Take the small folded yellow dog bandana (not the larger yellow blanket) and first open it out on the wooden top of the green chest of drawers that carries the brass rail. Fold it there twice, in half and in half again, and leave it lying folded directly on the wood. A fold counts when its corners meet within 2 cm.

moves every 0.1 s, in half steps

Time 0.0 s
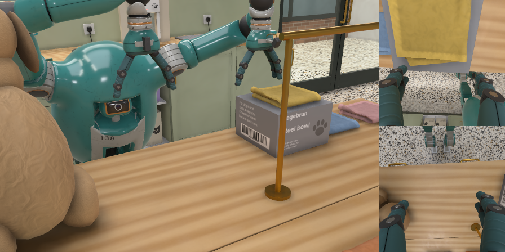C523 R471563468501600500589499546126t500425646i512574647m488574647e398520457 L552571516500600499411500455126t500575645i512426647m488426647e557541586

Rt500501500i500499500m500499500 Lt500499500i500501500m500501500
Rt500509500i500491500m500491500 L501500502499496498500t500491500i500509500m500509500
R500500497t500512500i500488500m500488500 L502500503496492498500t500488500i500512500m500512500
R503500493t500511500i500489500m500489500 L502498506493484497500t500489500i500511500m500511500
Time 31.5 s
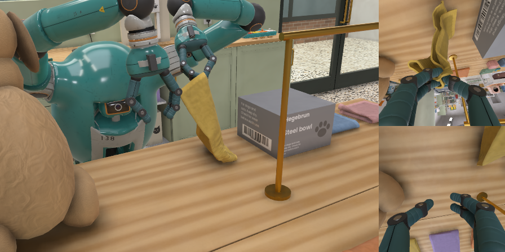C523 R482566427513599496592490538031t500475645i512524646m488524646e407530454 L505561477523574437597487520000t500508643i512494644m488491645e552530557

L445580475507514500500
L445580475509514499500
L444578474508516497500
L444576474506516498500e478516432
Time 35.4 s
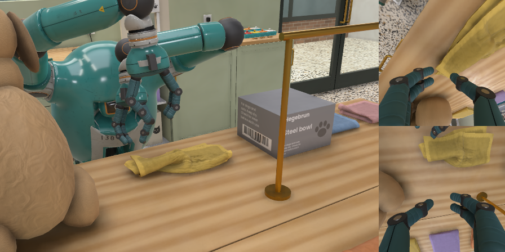C523 R482566427513599496592489538031t500475645i512524646m488524646e407530454 L460596464504592461591480464031t500525646i512476646m488477646e528537513

L497486507
L498496501
hold
hold
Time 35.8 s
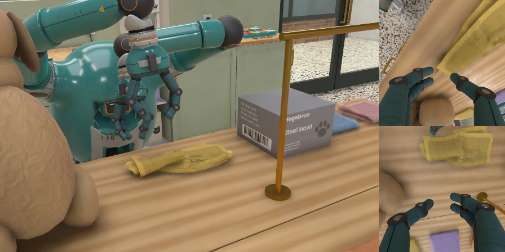C523 R482566427513599496592489538031t500475645i512524646m488524646e407530454 L460594465505593462590480462032t500525646i512476646m488476646e528536513

L507498507503506498500
L517496520507514495500e512492516
L530494535510522493500
R502500503 L541492547511530492500
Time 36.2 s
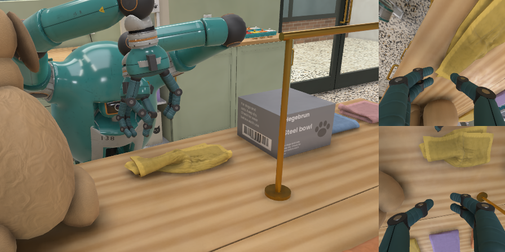C523 R482566427513599496592489538031t500475645i512524646m488524646e407530454 L464593469504594466585479452032t500525646i512476646m488476646e531535517

R510506510 L548492557515536490500
R519514523 L554492562516540488500
R532526541501502502500 L555490564517544490500
R542534556502502503500 L555490564517544490500
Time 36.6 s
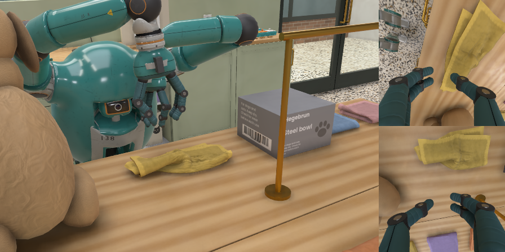C523 R486569432513599496592490537031t500475645i512524646m488524646e409531454 L475591482503597476565480427032t500525646i512476646m488476646e542537528

R551540564502502506500 L557492562517544493500
R553542568502504506500e548508522 L559492561517546493500e541508571
R554542572e547506525 L560496560514546492500
R554542572502502503500e550512528 L560496560511548495500
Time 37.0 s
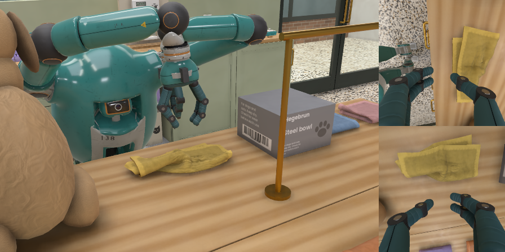C523 R498578447509600497593493535031t500475645i512524646m488524646e420533459 L489590496502599486535486407032t500525646i512476646m488476646e552539543

R553544570502502503500 L562500559511548495500
R553544570501504504500t500502500i500498500m500498500 L565502557509548496500
R547544569500504507500t500503500 L566504554509550496500
R541542567500504510500t500501500 L566504554509550496500
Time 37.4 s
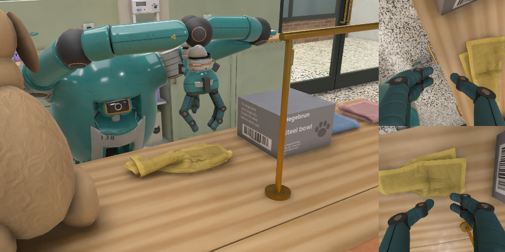C523 R509588463504600498595497533029t500477645i512523646m488523646e432538466 L503590509501600492498492400032t500525646i512476646m488476646e558543563

R535542566498506514500t500504499i500497499m500497499 L566504554509548499500
R533544563496508515500t500499500i500501500m500501500 L566504554509548499500
R530544562494508516500i500500501m500500501 L559502551509546499500
R526542557496506515500t500498501 L550502543507540500500
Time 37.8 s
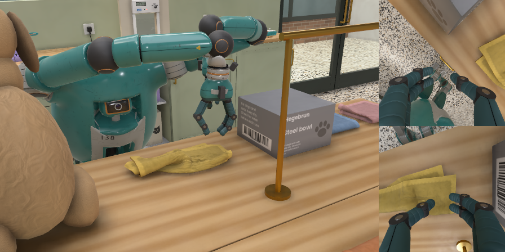C523 R517598477492600496596508527027t500478645i512522646m488522646e446545481 L517591521500600498463498407032t500525646i512476646m488476646e559546583

R518532546497504512500 L537502530504530499500
R513522532497504510500 L525502521503520500500
R508510514 L511500509
R502504503 L504500502
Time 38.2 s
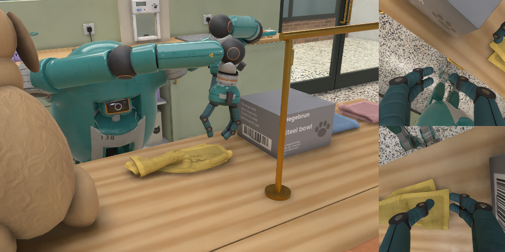C523 R520603485485599494596516524028t500477646i512522647m488522647e454552494 L523591526499600500449499414032t500525646i512476646m488476646e557546592

hold
hold
R500514500502500499500
R502530499504498495500
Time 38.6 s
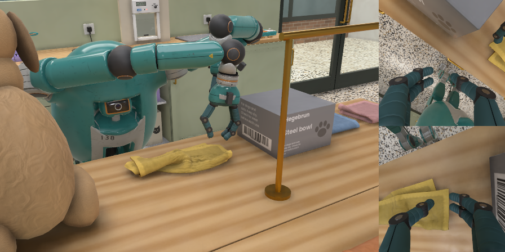C523 R520605485486599495596515524028t500477646i512522647m488522647e453552492 L524591526500600500449500414032t500525646i512476646m488476646e557546592

R502538496504496495500
R502534496504498495500e494504482 Le498500501
R503520500
hold
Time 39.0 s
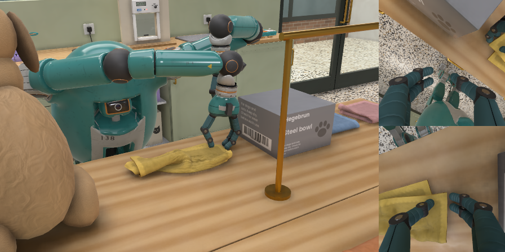C523 R520611484489599497596512526028t500477646i512522647m488522647e452553487 L524591526500600500449500414032t500525646i512476646m488476646e557546592

R500500500
hold
hold
R500504500
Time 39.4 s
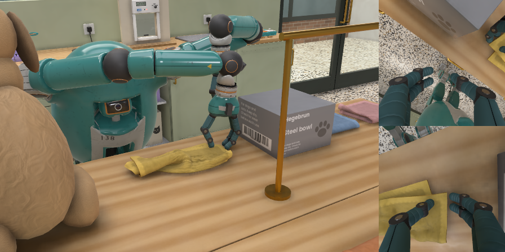C523 R520611484489599497596511526028t500477646i512522647m488522647e452553487 L524591526500600500449500414032t500525646i512476646m488476646e557546592

R500506500t500501500
R500506500
R500508500
hold
Ri500501500m500501500
R497506500
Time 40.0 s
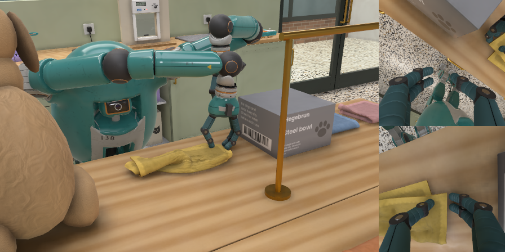C523 R520612484490599497596511526028t500477646i512521646m488522646e452553487 L523591526500600500449500414032t500525646i512476646m488476646e557546592

hold
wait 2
R500506500t500505500i500495500m500496500
hold
Rt500505500m500495500
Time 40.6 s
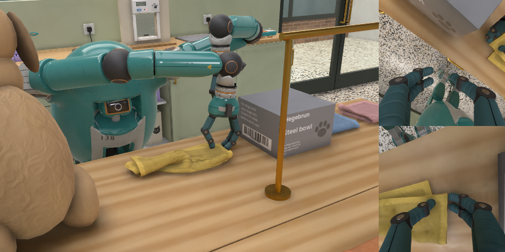C523 R520612484489599497596511526023t500480646i512519646m488520646e451553487 L523591526500600500449500414032t500525646i512476646m488476646e557546592

Rt500506500i500495500m500496500
Ri500495500m500496500
R501506502t500506499m500496500
R501508502t500501499i500495500m500496500
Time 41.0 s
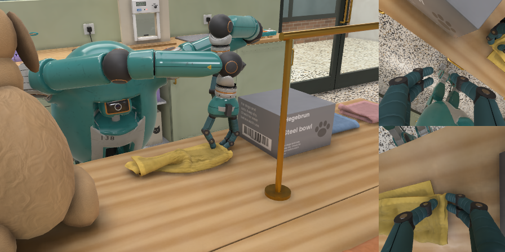C523 R520612484489599497596511526014t500484646i512514646m488515646e452553487 L523591526500600500449500414032t500525646i512476646m488476646e557546592

Ri500495500m500496500
R501506502i500495500m500496500
Rt500499500i500495500m500496500
Ri500495500m500496500
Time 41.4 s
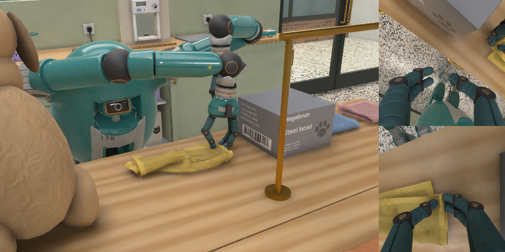C523 R520612484489599497596512526009t500483645i512509647m488511646e452553487 L523591526500600500449500414032t500525646i512476646m488476646e557546592

R501506502i500495500m500495500
Rt500499501i500495500m500495500
R500508500i500495500m500495500
Rt500499501i500495500m500495500
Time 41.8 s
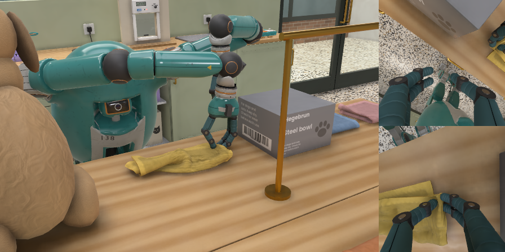C523 R520612484489599497596511526005t500483645i512504647m488506647e452554487 L523591526500600500449500414032t500525646i512476646m488476646e557546592

Rm500495500
R501506502t500504499i500495498m500497499
Rt500515494i500488493m500490494
Rt500524489i500481489m500483490
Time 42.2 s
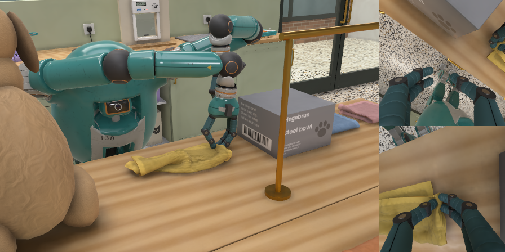C523 R520612484489599497596512526000t500484645i512501647m488502646e452554487 L523591526500600500449500414032t500525646i512476646m488476646e557546592

Rt500526487i500479488m500482489
R500506500
hold
R501508502
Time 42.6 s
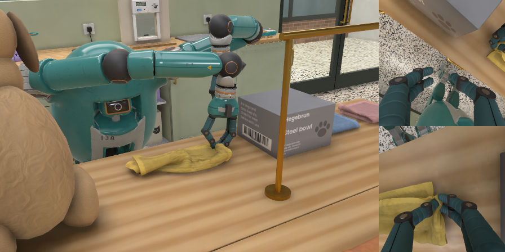C523 R520612484489599497596512526000t500486644i512500646m488501645e451553487 L523591526500600500449500414032t500525646i512476646m488476646e557546592

hold
hold
R501506502
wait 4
R501492494
R499474488
R499454481
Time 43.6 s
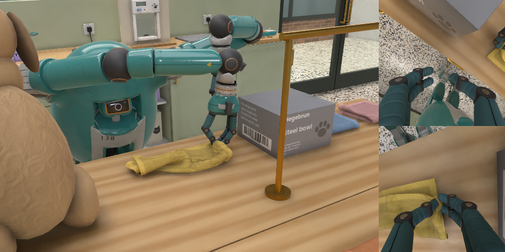C523 R520608482489599497596511526000t500486644i512500646m488501645e451553487 L524591526500600500449500414032t500525646i512476646m488476646e557546592

R499442474500496500500
R497448472502480496500
R497462472505462494500
R498468467507450490500
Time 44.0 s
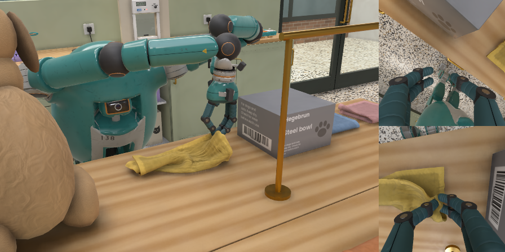C523 R519598476493600498589507545000t500486644i512500646m488500645e450548486 L523591526500600500449500414032t500525646i512476646m488476646e557546592

R500470466506442488500 L499500498500502500500
R499472464502440486500e474476460 L497502492500504500500
R499474464502440486500i500480488e472478464 L494506482500508500500
R498478462502440486500 L491510470500512500500
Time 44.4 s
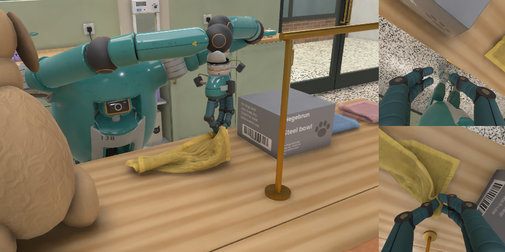C523 R519592468504600499560498580000t500487644i512501646m488500645e444544478 L522592523500600500445500416032t500525646i512476646m488476646e558546589

R499484464501440487500 L486512460498518501500
R498488462496440488500 L483514448498524501500
R496494461495440489500 L479516439498526501500
R496502456494438492500 L478518435498528501500
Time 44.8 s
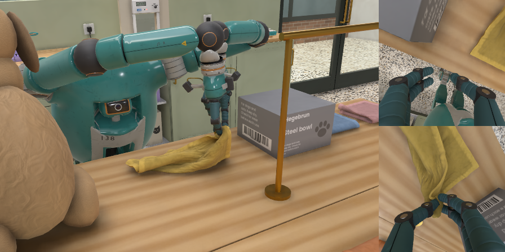C523 R519589460513599500518497598000t500487644i512501646m488500645e438544470 L518595511499600499431499428032t500525646i512476646m488476646e560547576

R496508456493436493500e483504480 L478518435498528501500
R495512455491436491500 L478518435497528502500
R495516455490438493500 L477518437497528502500
R494520457491440494500 L480516445498524501500
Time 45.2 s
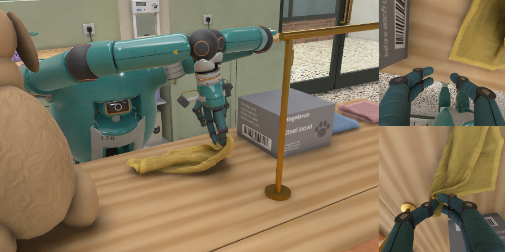C523 R518593450518598501471505596000t500487644i512501646m488500645e435546465 L513599497497600499417497444032t500525646i512476646m488476646e560549559

R495520462491444494500 L486514456498520501500
R497514468492458496500 L490510468498514501500
R498508480493472497500 L493506480498510501500
R500506493496486498500 L497502490
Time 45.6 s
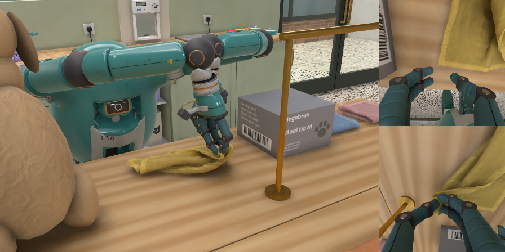C523 R517595443521598501446511583000t500487644i512501646m488500645e433549462 L511601491496600498412496453032t500525646i512476646m488476646e559551551

hold
R500500500
hold
L500502500
L501512492500506500500
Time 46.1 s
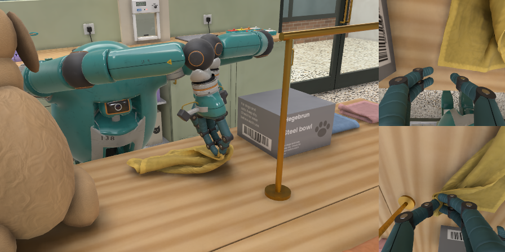C523 R517595443521598501445511583000t500487644i512501646m488500645e433550462 L511602490496600498412496453032t500525646i512476646m488476646e558551551

L506522484500514500500
L509532479500518500500
L509536479500518500500
L505534487
